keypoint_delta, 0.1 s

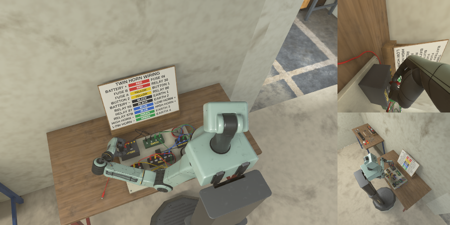R -211 1480 741, 71 63 32, -35 -8 93, 0, tips 21 44 129, 24 66 133, 8 54 75, -14 52 67. Base. Camera 1574, 2 83 56, 100 -3 0

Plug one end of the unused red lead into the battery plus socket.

R501512501501498500501499500t506524485i506475482m500500499r500500500 B500500500
